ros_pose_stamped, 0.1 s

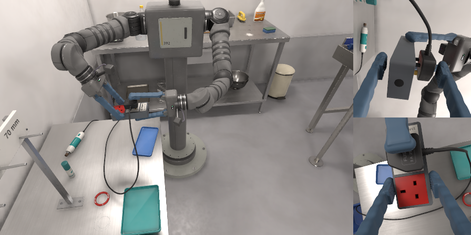R 640 -229 285, 0 48 -87, 100 0 0, 59. L 638 -170 292, 0 -100 -8, 0 -8 100, 88. Camera 1264 -26 783, -75 1 -66, 3 100 -2
right_pose: {position: {x: 0.6401, y: -0.2295, z: 0.2846}, orientation: {x: -0.685, y: -0.684, z: -0.177, w: 0.177}}
right_gripper: {position: 0.0586}
left_pose: {position: {x: 0.6380, y: -0.1697, z: 0.2918}, orientation: {x: 0.736, y: 0.001, z: -0.002, w: 0.677}}
left_gripper: {position: 0.0877}

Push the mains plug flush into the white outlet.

right_pose: {position: {x: 0.6400, y: -0.2294, z: 0.2855}, orientation: {x: -0.685, y: -0.684, z: -0.178, w: 0.178}}
right_gripper: {position: 0.0489}
left_pose: {position: {x: 0.6387, y: -0.1759, z: 0.2908}, orientation: {x: 0.735, y: 0.001, z: 0.000, w: 0.678}}
left_gripper: {position: 0.0844}
